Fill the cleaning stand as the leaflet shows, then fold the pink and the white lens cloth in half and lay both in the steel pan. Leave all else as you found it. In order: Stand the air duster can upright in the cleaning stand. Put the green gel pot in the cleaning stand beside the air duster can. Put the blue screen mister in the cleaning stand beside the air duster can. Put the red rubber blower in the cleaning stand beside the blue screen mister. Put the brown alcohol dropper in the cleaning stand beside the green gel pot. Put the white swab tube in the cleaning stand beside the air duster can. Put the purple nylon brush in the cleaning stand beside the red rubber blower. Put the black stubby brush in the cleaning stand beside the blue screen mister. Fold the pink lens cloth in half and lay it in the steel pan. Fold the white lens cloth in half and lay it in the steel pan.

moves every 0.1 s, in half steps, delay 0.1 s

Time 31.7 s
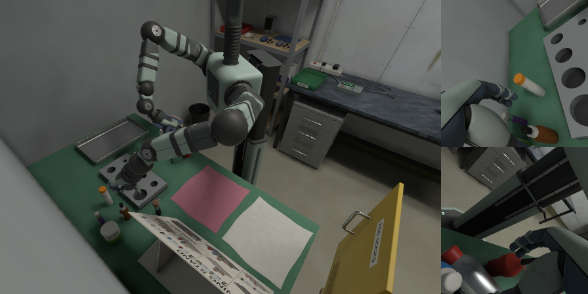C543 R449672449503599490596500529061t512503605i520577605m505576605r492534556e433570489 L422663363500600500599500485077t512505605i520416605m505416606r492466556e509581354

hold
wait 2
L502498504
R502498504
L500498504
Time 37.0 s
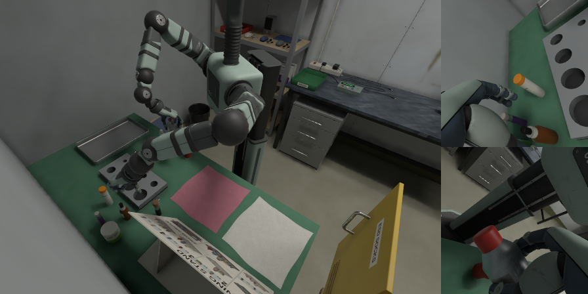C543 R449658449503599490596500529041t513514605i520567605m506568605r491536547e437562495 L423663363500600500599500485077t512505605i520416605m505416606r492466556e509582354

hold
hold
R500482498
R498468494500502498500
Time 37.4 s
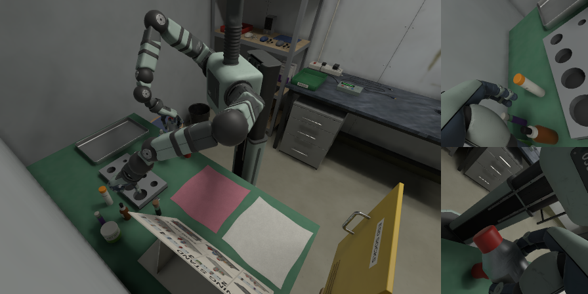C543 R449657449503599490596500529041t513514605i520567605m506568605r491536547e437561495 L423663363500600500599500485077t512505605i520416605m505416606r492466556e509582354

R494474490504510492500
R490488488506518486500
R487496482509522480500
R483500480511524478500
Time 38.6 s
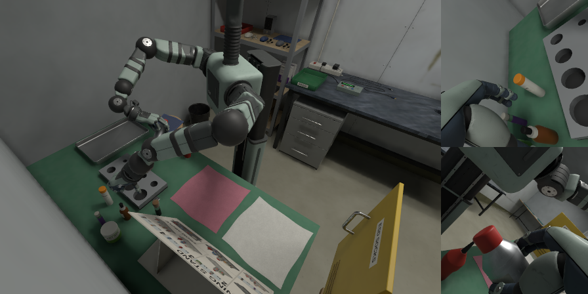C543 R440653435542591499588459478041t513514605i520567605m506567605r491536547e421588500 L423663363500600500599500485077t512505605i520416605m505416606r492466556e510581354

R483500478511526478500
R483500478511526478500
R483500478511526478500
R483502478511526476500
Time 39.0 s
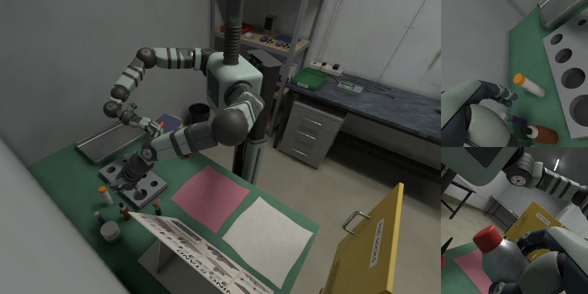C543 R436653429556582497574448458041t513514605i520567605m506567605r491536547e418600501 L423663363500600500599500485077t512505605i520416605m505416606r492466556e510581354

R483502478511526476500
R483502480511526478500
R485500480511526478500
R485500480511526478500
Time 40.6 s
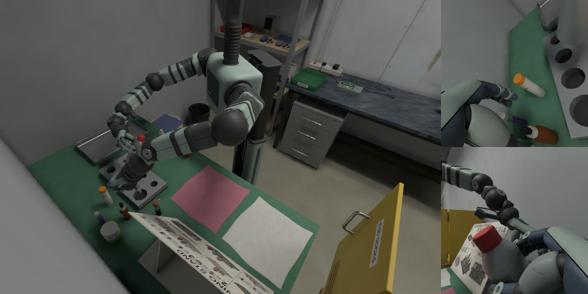C543 R421654407583537459479451415041t514514605i520567605m505567605r491536547e421632507 L423663363500600500599500485077t512505605i520416605m505416606r492466556e510582354

R487500480511526478500e514532502
R487502480511526478500
R487502480511526478500
R487500480511526478500
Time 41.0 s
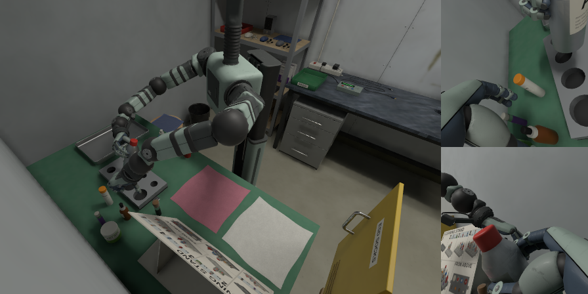C543 R417654401579527445456464418041t515514605i520567605m505567605r491536547e424638509 L423663363500600500599500485077t512505605i520416605m505416606r492466556e509581354

R489498482511526478500
R488500484511526478500
R490502488513526478500
R494502490513526476500t501531490
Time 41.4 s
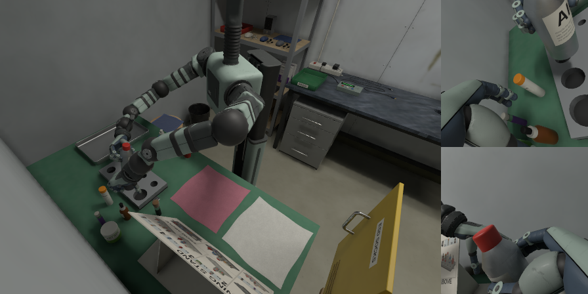C543 R414655396571519432435480426041t515514605i520567605m505567605r491536547e426643511 L423663363500600500599500485077t512505605i520416605m505416606r492466556e509581354

R496502494511526476500
R496508492511526478500
R491534482506518486500
R485560474502508494500e519518455
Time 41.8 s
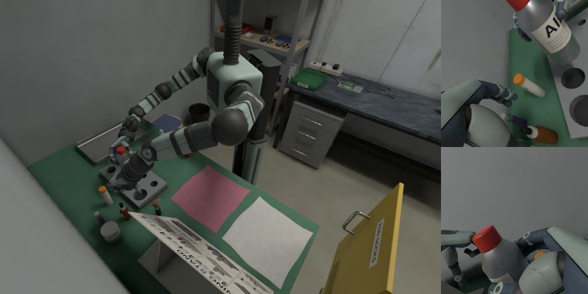C543 R412656393560514421421498439041t514514604i520567605m505567605r491536547e429648513 L423663364500600500599500485077t512505605i520416605m505416606r492466556e509581354

R489562482e519516461
R498546494
R502522502500500500500
hold
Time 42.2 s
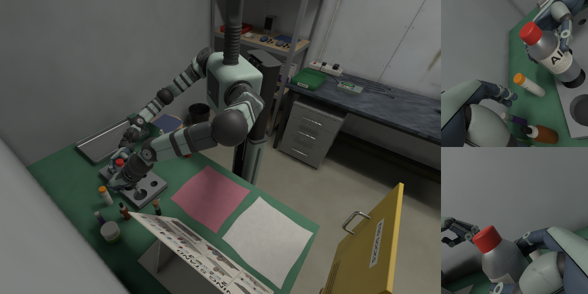C543 R410669389559514420420500441041t513514604i520567605m505567605r491536547e432651506 L422663363500600500599500485077t512505605i520416605m505416606r492466556e509581354

hold
hold
R502500502
R502504502
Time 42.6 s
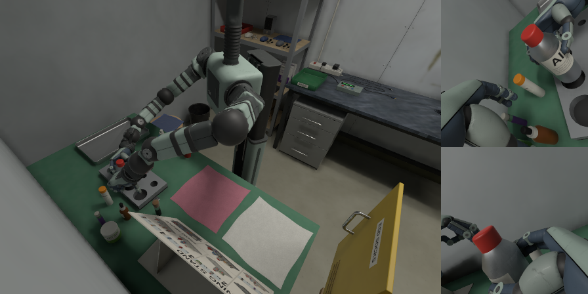C543 R410669389559514420419500441041t513514604i520567605m505567605r491536547e432652506 L423663363500600500599500485077t512505605i520416605m505416606r492466556e509581354

R502506500
R504506500
R504508500
R504510500
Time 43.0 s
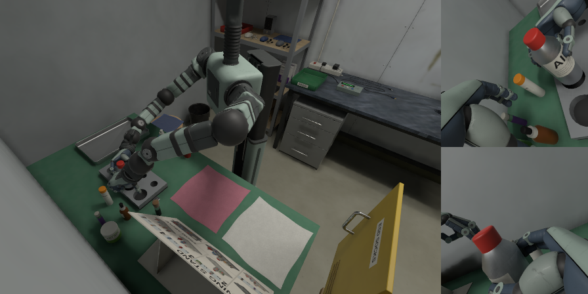C543 R410671389559514420419500441041t513514604i520567605m505567605r491536547e433652505 L423663363500600500599500485077t512505605i520416605m505416606r492466556e509581354

R504508500
R502508502
R498508504
R496508504
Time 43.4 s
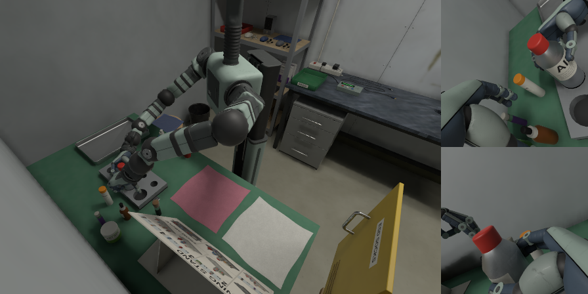C543 R410673389559514420419500441041t513514604i520567605m505567605r491536547e434653504 L423663363500600500599500485077t512505605i520416605m505416606r492466556e509581354

R498506504
R502508504
R504508502
R502508502
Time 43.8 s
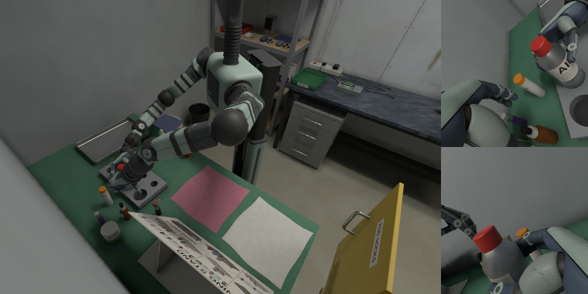C543 R410675389559514420419500441041t513514604i520567605m505567605r491536547e434653503 L423663363500600500599500485077t512505605i520416605m505416606r492466556e509581354

R500508504
R502510504
R502510502
R502510502
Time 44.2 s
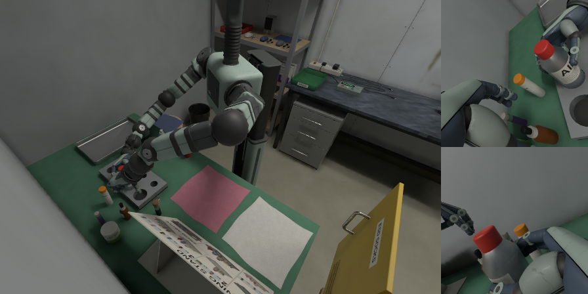C543 R410678389559514420419500441041t513514604i520567605m505567605r491536547e435653502 L423663363500600500599500485077t512505605i520416605m505416606r492466556e509581354

R502508504
R502510504
R500496502
R500496502t500531490i498485498
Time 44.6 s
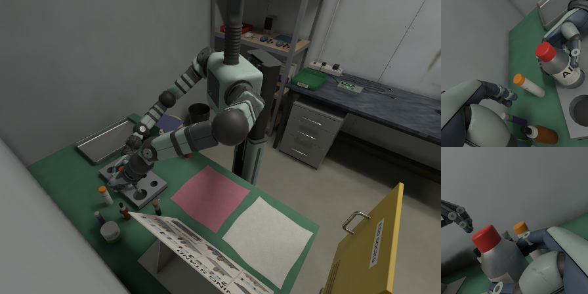C543 R410679389559513420419499441041t514514605i520567605m506567605r491536547e435653501 L423663364500600500599501485077t512505605i520416605m505416606r492466556e509581354

hold
R502498504
hold
hold
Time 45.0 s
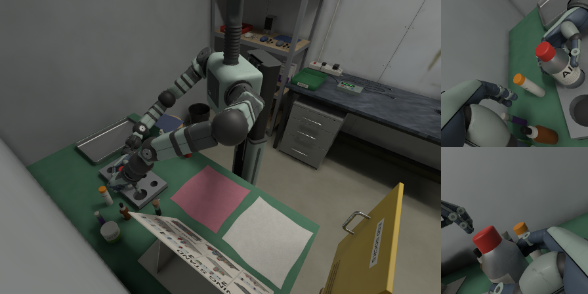C543 R410678389559514420419500441041t513514604i520567605m505567605r491536547e435653502 L423663363500600500599500485077t512505605i520416605m505416606r492466556e509581354

Rt501518496i500492499m500491498 L496502494500496500500
Rt500502500i500499500m500499500 L490508484500490500500
Rt501500500i500501500m500501500 L485514474500482500500
Rt500501500 L479520463500476500500
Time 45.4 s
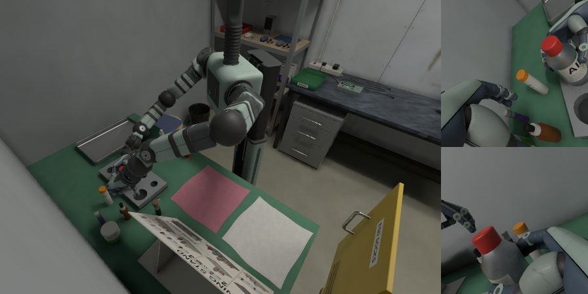C543 R410678389559514420419500441043t513512605i520567605m505568605r491536547e435653502 L421664361500600501599500490077t512505605i520416605m505416606r492466556e508582354

Rt500501500 L475522455498472500500
Rt500499500i500502500m500501500 L471526449498468500500
Rt500496500i500506500m500505500r500500501 L471526449500468500500
R500496506t500490500i500509500m500509500r500499504 L471524451500468500500
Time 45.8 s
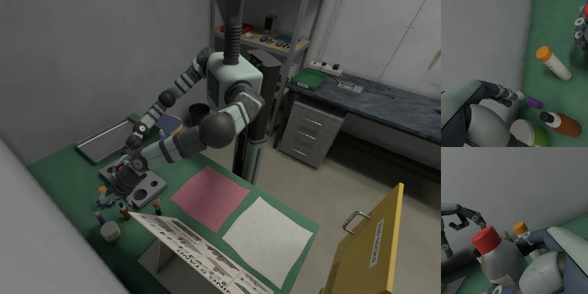C543 R410678389559514420419500441047t513510605i520569605m505569605r491536547e435653502 L415670350500600500599500512077t512505605i520416605m505416606r492466556e502585355

R494490514t500490500i500509500m500509500r500498505 L473522453498470500500
R485484524t500494500i500504500m500505500r500498506 L477520459498474502500
R479476533t500499500m500501500 L483514470498480502500
R475468539i500498500m500499500r500499503 L489508482498486500500
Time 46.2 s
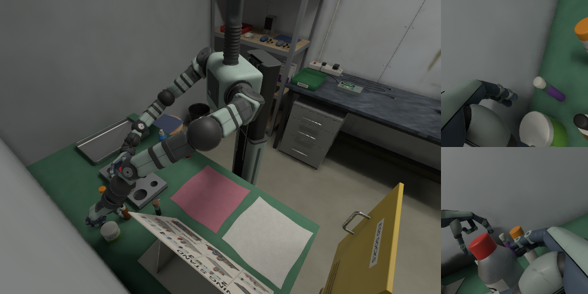C543 R407676392559514420419500441065t513501605i520578606m505578605r491534553e434653504 L409676340500600500595500533077t512505605i520416605m505416606r492466556e494590358

R473460539 L496504492
R475452537i500499500m500499500r500500501 L500500500
R479442533
R483434530
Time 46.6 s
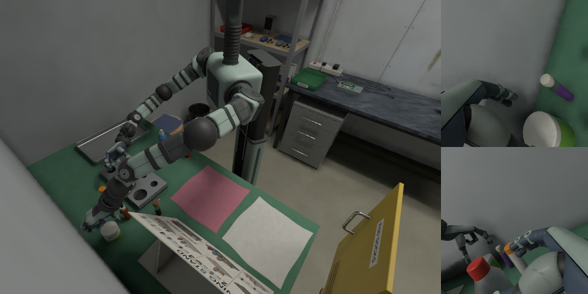C543 R401667400559514420419500441063t513502605i520577606m505577605r491534555e430649513 L407677338500600500593500537077t512505605i520416605m505416606r492466556e491592359

R487444522
R492460516e494490508
R496480508e498498500
hold
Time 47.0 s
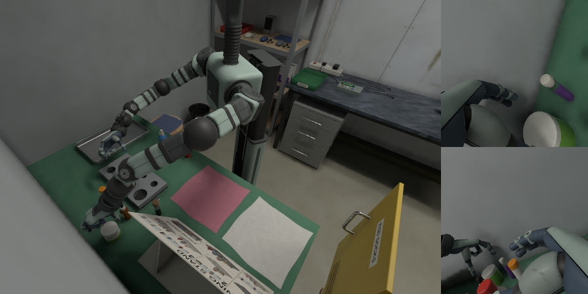C543 R399657404559514420419500441063t513502605i520577606m505577605r491534555e427645518 L408677338500600500593500537077t512505605i520416605m505416606r492466556e491592359

hold
hold
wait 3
L504498502
hold
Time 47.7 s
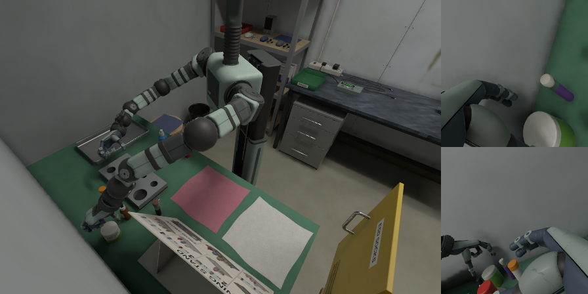C543 R399657404559514420419500441063t513502605i520577606m505577605r491534555e426645518 L408677338500600500593500537077t512505605i520416605m505416606r492466556e491592359

hold
hold
R506498508500496504500t500499500i500501500m500501500 L504510502
R508496514502492510500 L508524502502500500500t500499500i500501500m500501500
R511494520504488516500 L508540502t500496500i500505500m500504500
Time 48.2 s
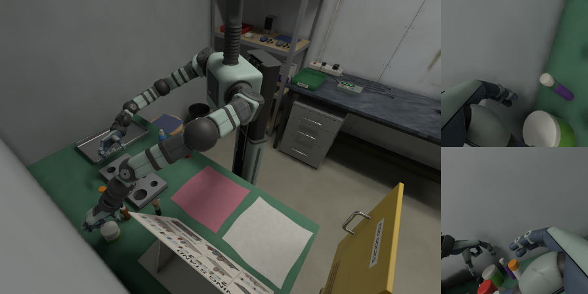C543 R399657404559514421420499440063t513501605i520577606m505577605r491534555e426645518 L408677338500600500593500537077t512505605i520416605m505416606r492466556e491592359

R515492524501484520500 L506546504t500496500
R519494529503480524500 L502542504t500496500m500504500
R519494531503478526500 L502530502m500501499
R519492533503478524500 L502514502t500489501i500505501m500505500r500500498
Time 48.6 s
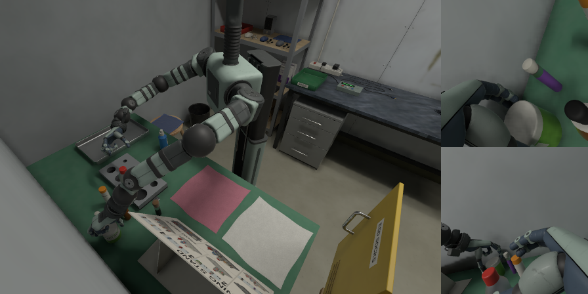C543 R402656409565526429428489431064t513501605i520577606m505578605r491534555e424641522 L409687338500600501593499537068t513501605i520421605m505420606r492466556e490598359

R521492531503478524500 Lt500499500i500502500m500502500r500499500
R521492531503478526500 L502498502t500498499i500503499m500505500r500500501
R523494531503478526500 Lt500499499i500503499m500505500r500500501
R521492531503480526500 Li500504500m500505500
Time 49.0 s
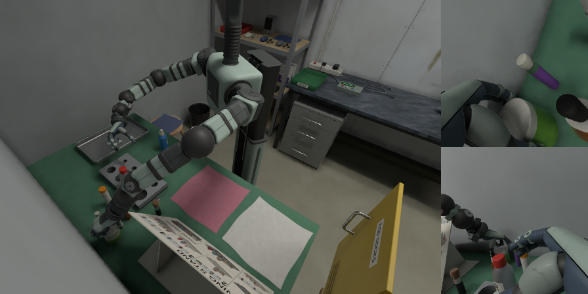C543 R406656416570541441444479420064t513501605i520577606m505578605r491534555e421634526 L409689338500600501593500537060t512496605i520425606m505423605r492466555e489599359

R521492531503480526500 Lt500495500i500506500m500505500
R521492531503478526500 Lt500495500i500506500m500505500
R521494531505478526500 L502494502t500494500i500506500m500506500
R523494529503478524500 L502480502i500502500m500502499
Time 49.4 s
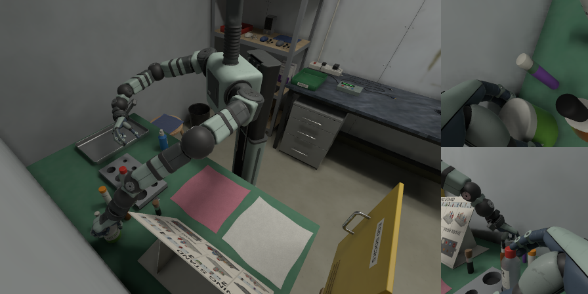C543 R411655422568556453462472412064t513501605i520577606m505578605r491534555e419627529 L409689338500600501593500537051t512493604i520430605m505430605r492466556e489599359

R523492529503478524500 L502458502t501485499i500506500m500506499r500500498
R523492531503480526500e496474504 L504428504t502475496i499511499m500510497e516466498
R523492533503480526500 L506406508t502473495i499513498m500512497r500500497
R523492531503478526500 L509398524t502473495i499515498m500514497
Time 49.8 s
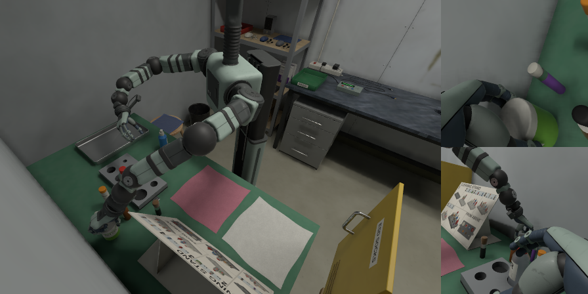C543 R415655429563570465482470406064t513501605i520577606m505578605r491534555e418620532 L409681338500600500593500537048t513491605i520431605m505430605r492466554e492594358

R523494531503478526500 L515402542r500500498
R523494531505478524500 L522422567r500500498
R523494531505478524500 L530446587r500500498
R523494531503480526500 L535472597
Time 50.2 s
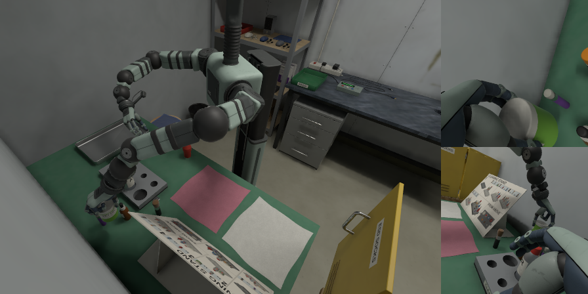C543 R420654435553582477503471404064t513501605i520577606m505578605r491534555e417613534 L412661347500600500593500536047t513491605i521431605m505431605r492466551e499581358

R523494531503480526500 L535494601t502473494i498514498r500500498
R523494531503478526500 L533518601500500500500e490496506
R525494529503478526500 L531538593
R525496529505478524500 L524564569500500500500r500499498
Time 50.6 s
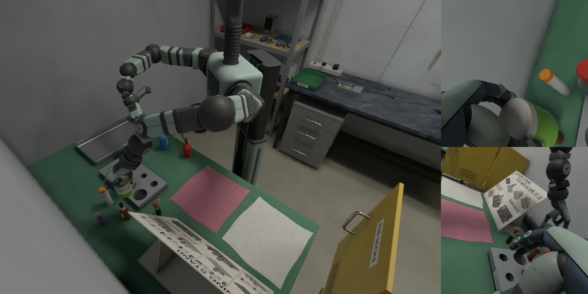C543 R424653442538591487524477406064t513501605i520577606m505578605r491534555e418606536 L419659368500600500593500537047t513491605i520431605m505431605r492466549e501576360

R523496529505480524500 L515578542
R521496527503480526500 L507570520
R519496523503478526500e500480502 L504546506
R517498518503478526500 L504522502r500499499
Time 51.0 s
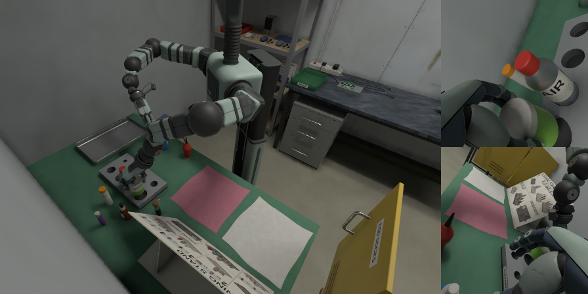C543 R428653448521598495542486410064t513501605i520577606m505578605r491534555e418600538 L423675379500600500593500537047t513491604i520431605m505431605r492465547e494582361

R520500517503480524500
R523512525503482520500
R525526533504486516500
R517534524
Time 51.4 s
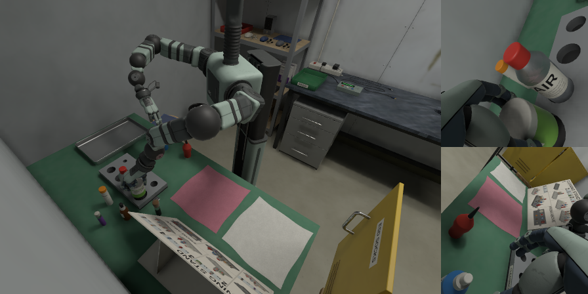C543 R432654453504600499557497418064t513501605i520577606m505578605r491534555e419596538 L423678379500600500593500537047t513491604i520431605m505431605r492464546e493584361

R508534512 L500498500
R504522504500500500500
hold
hold
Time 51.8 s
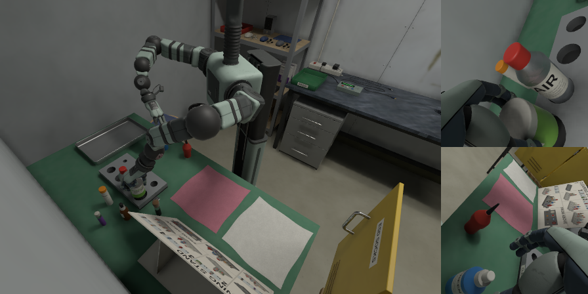C543 R434660456500600500559500419064t513501605i520577606m505578605r491534555e419598540 L423678379500600500593500537047t513491604i520431605m505431605r492464546e493584361

hold
hold
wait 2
R502500500
hold
